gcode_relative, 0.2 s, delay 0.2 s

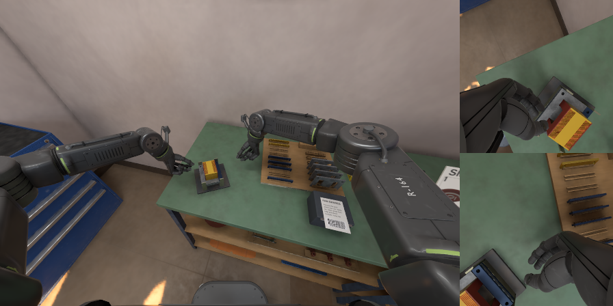R 593 -46 965, -26 68 -69, 33 -61 -72, 14, tips 12 26 105, 20 52 105, 6 53 106, -8 34 55, -18 33 50. L 538 165 972, 13 -83 -54, -2 -54 84, 14, tips 13 -26 104, 20 -53 105, 5 -53 106, -8 -34 55, -18 -33 50. Base. Head 0 46. Camera 136 1 1464, 69 0 -72, 0 -100 0

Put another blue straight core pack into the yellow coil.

T1 G91 G1 X5.8 Y-30.6 Z13.9 A-3.8 B-3.8 C5.7 S14.2
T2 G91 G1 X3.3 Y-21.3 Z4.7 A3.6 B-2.8 C-6.6 S13.3
